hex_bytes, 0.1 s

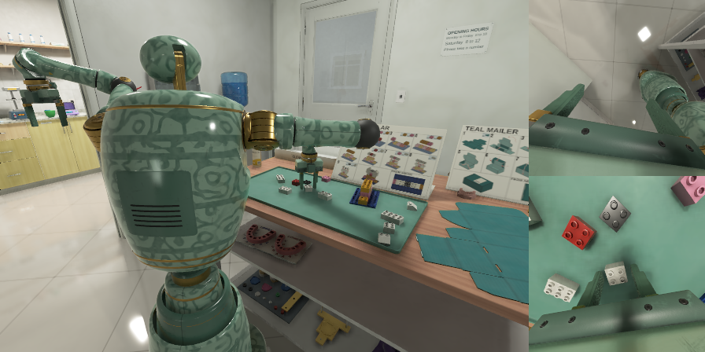R 185 427 1024, 1 100 0, 99 -1 10, 48. L -814 118 950, 0 100 0, 100 0 -7, 110. Base. Camera 453, -1 34 94, 100 2 0

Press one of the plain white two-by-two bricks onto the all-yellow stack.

800800800800800800903800800800800800800000800800800
